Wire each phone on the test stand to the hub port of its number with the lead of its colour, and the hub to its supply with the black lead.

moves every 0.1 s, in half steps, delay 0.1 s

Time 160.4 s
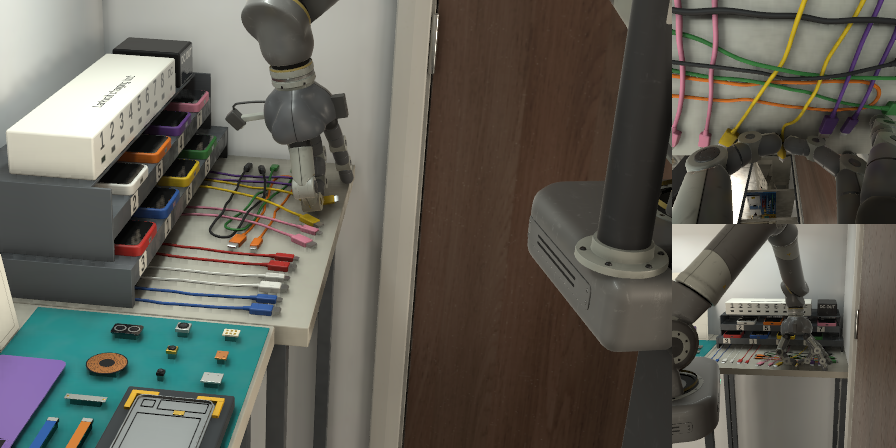C523 R502641598521598503511494599002t500485659i530614665m500510658r470596676e565515576

hold
R502504499t500512491i500494504m500486493
R502502499t500505497i500498502m500494498r500499500
Rt500499500i500501500m500501500r500501500
Rt500498500i500499500m500502500r500501500
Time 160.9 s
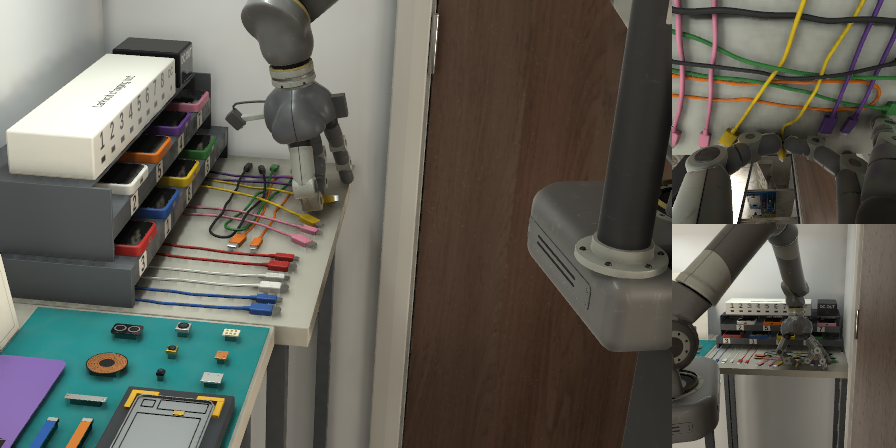C523 R502641598521598503511495599002t500485659i530615665m500510658r470595676e565515576

Rt500497500i500502499m500503500
Rt500497500i500499500r500499500
hold
Ri500499500
Ri500501499
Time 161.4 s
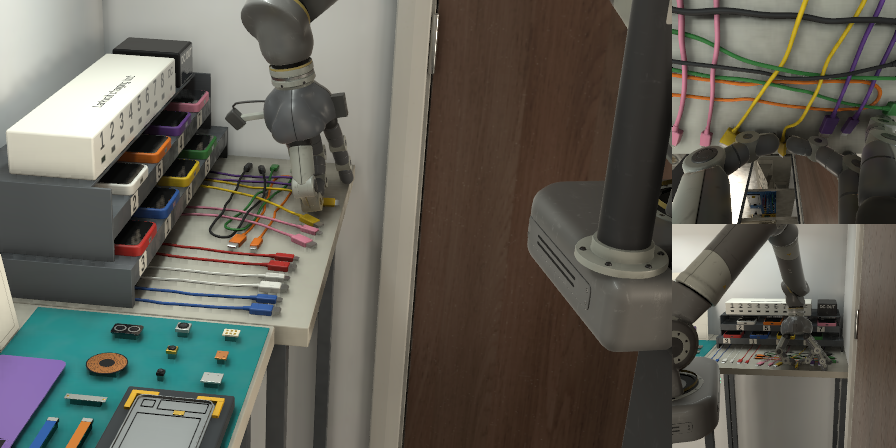C523 R502641598521598503511495599008t500482659i530614666m500513659r470596676e565515576

Ri500505496r500508496
Ri500509493r500514492
Ri500509492r500514492
Ri500510491r500513492
Ri500508492r500513491
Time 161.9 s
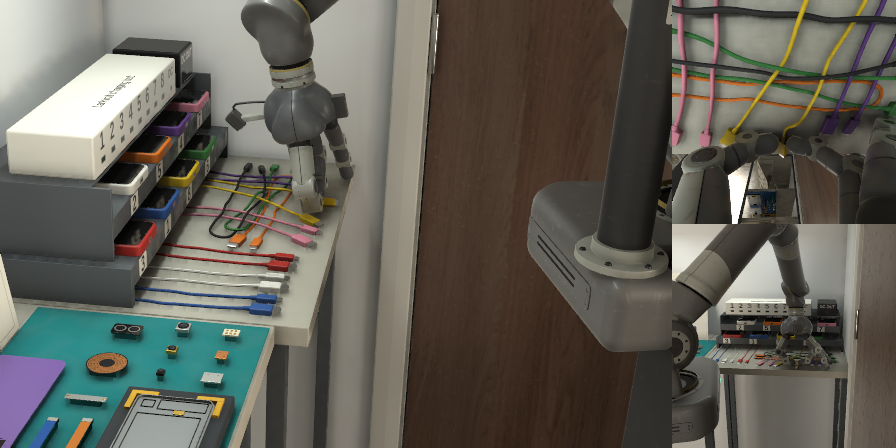C523 R502641598521598502511496599009t500481659i530620662m500513659r470608669e565516576

Ri500507494r500511492
Ri500502498r500509493
Ri500499501r500506495
Ri500498502r500505496
hold
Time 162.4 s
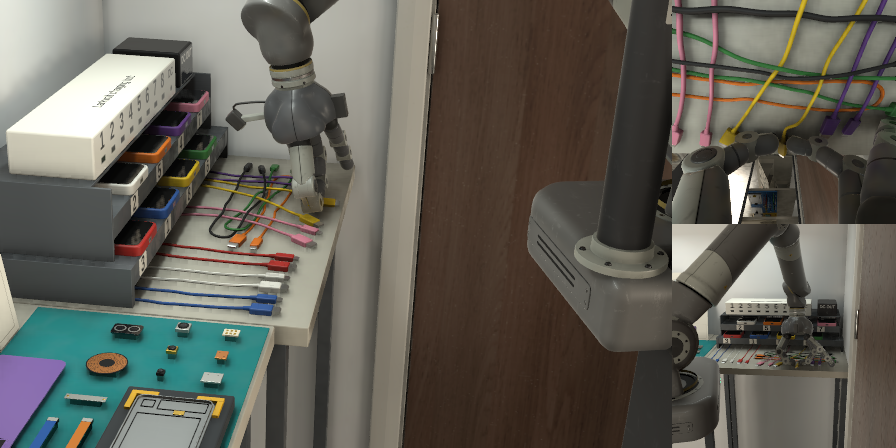C523 R502641598521598501511497599009t500481659i530621660m500513659r470622658e565516577

Ri500497502r500503498
Ri500494504
Ri500495504r500501499
R500500500500500500500i500495504
R499498498503500501500i500495504r500501499
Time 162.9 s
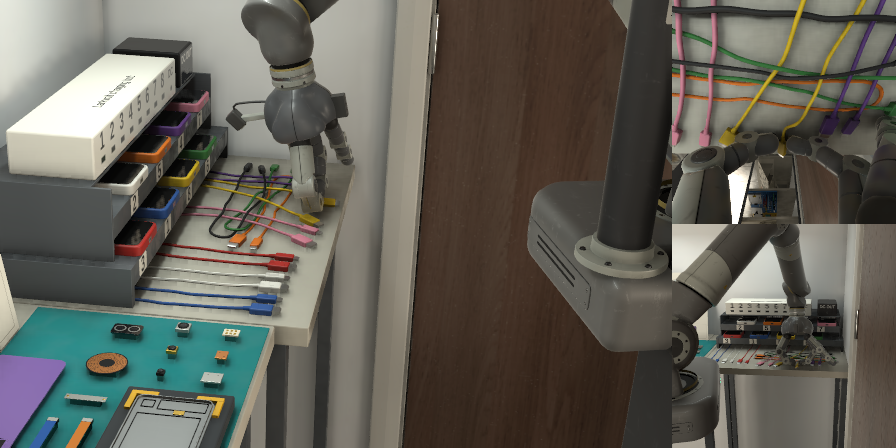C523 R502641598521598502511496599009t500481659i530619662m500513659r470625657e565516576

R499494498504498500500i500495504r500504496
Ri500495504
Ri500498502r500503497
Ri500509493
Ri500510491
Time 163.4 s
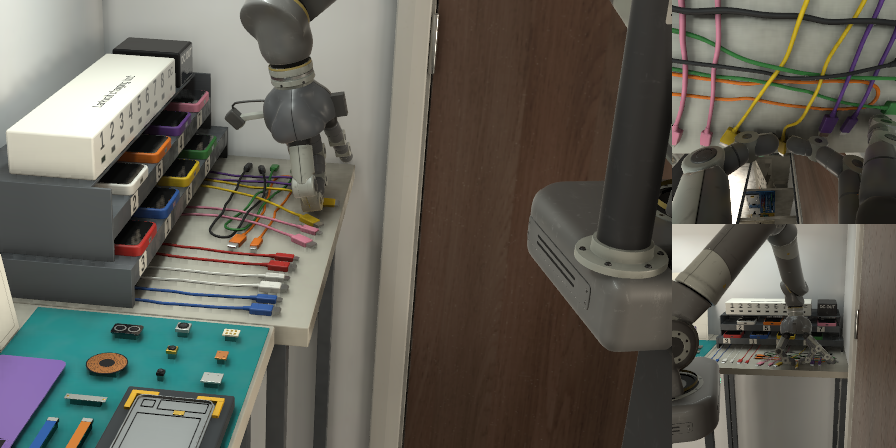C523 R502640598521598504510494599009t500481659i530615665m500513659r470626656e565515575

Ri500508494
Ri500507494
hold
hold
Rt500502499i500499501m500500501r500498501
Rt500505498i500496503m500497499r500496503
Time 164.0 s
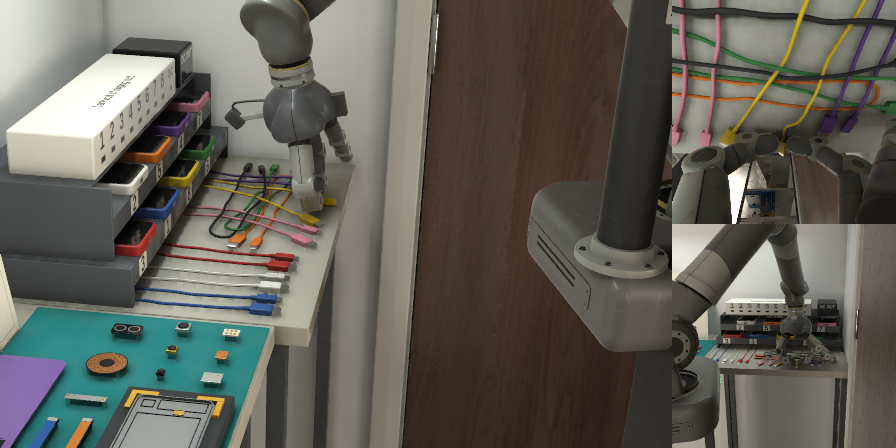C523 R502640598521598504510494599009t500481659i530626656m500513659r470626656e565515575

Rt500502498i500498501m500499500r500499501
Rt500504498i500496503m500495498r500500499
R501502502t500501500i500502499m500500501r500505495
R501504502t500502499i500498502m500497499r500502498
R500506500i500494505r500500499
